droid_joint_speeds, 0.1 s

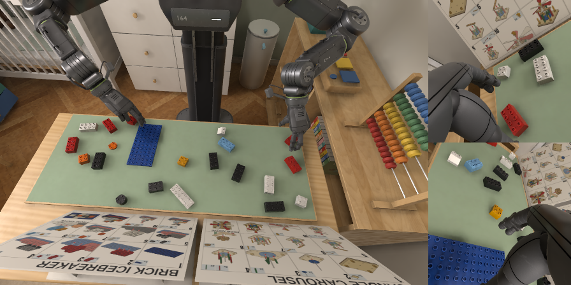R joints 18 73 -35 122 83 -50 -25, 393 -234 150, -1 1 -100, 50 87 1, 81, tips 13 -11 103, 20 89 104, 5 90 105, -8 34 56, -18 32 50. L joints 36 69 -53 124 33 -73 70, 464 303 153, -1 1 -100, -97 -26 1, 81, tips 13 11 103, 20 -89 104, 5 -90 105, -8 -34 56, -18 -32 50. Torso joints 741. Base. Camera 821 43 700, -51 2 -86, 0 100 3

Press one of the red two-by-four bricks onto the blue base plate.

[0.03, -0.05, -0.01, -0.08, 0.04, -0.04, -0.06, 0.00, 0.000, 0.000, 0.000, 0.000, 0.000, 0.000, 0.000, 0.000, 0.000, 0.000, 0.000, 0.000, 0.000, 0.000, 0.000, 0.03, -0.07, -0.01, -0.06, 0.00, -0.03, -0.04, 0.00, 0.000, 0.000, 0.000, 0.000, 0.000, 0.000, 0.000, 0.000, 0.000, 0.000, 0.000, 0.000, 0.000, 0.000, 0.000, 0.000, 0.037, -0.148, -0.15]
